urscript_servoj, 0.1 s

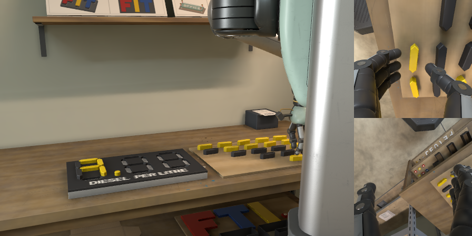R joints 128 36 -113 132 -70 23 94, 396 -145 277, 0 0 -100, 0 100 0, 126, tips 0 -75 145, 23 74 147, 0 74 147, -23 74 147. L joints 90 18 -111 93 -69 -2 14, 506 70 57, 0 1 -100, 88 48 0, 41, tips 0 30 145, 23 -28 146, 0 -28 146, -23 -29 146. Torso joints 788. Base. Camera -683 144 425, 93 28 -23, 29 -96 -1
servoj([2.2380, 0.6208, -1.9699, 2.2963, -1.2229, 0.4038, 1.6380]) # right
rq_move(0) # right
set_thumb([0.000, -0.075, 0.145]) # right
set_index([0.023, 0.074, 0.147]) # right
set_middle([0.000, 0.074, 0.147]) # right
set_ring([-0.023, 0.074, 0.147]) # right
servoj([1.5694, 0.3112, -1.9377, 1.6309, -1.2112, -0.0292, 0.2499]) # left
rq_move(173) # left
set_thumb([0.000, 0.030, 0.145]) # left
set_index([0.023, -0.028, 0.146]) # left
set_middle([0.000, -0.028, 0.146]) # left
set_ring([-0.023, -0.029, 0.146]) # left
set_torso([0.788])
set_base([0.000, 0.000, 0.0000])

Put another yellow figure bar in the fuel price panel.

servoj([2.2378, 0.6204, -1.9701, 2.2954, -1.2229, 0.4040, 1.6374]) # right
servoj([1.5395, 0.3026, -1.9479, 1.5938, -1.1907, -0.0355, 0.2322]) # left
rq_move(186) # left
set_thumb([0.000, 0.025, 0.145]) # left
set_index([0.023, -0.023, 0.146]) # left
set_middle([0.000, -0.023, 0.146]) # left
set_ring([-0.023, -0.025, 0.146]) # left
